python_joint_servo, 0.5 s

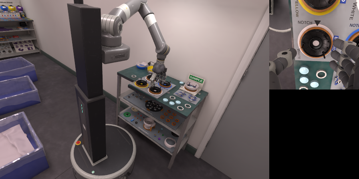R joints -32 67 -52 130 80 54 -117, 419 -116 95, 0 0 -100, 98 20 0, 82, tips 0 -54 176, 30 52 178, 0 51 178, -30 52 178. Torso joints 929. Base. Camera -406 -824 674, 55 65 -53, 79 -60 9
arm.servo_j([-0.556, 1.165, -0.902, 2.262, 1.404, 0.945, -2.049])
arm.gripper.move(0.082)
arm.move_thumb(0.000, -0.054, 0.176)
arm.move_index(0.030, 0.052, 0.178)
arm.move_middle(0.000, 0.051, 0.178)
arm.move_ring(-0.030, 0.052, 0.178)
torso.move(0.929)
base.move(0.000, 0.000, 0.000)

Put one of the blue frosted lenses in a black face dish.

arm.servo_j([-0.564, 1.166, -0.914, 2.262, 1.391, 0.957, -2.043])
arm.gripper.move(0.083)
arm.move_thumb(0.000, -0.055, 0.176)
arm.move_middle(0.000, 0.053, 0.178)
arm.move_ring(-0.030, 0.053, 0.178)
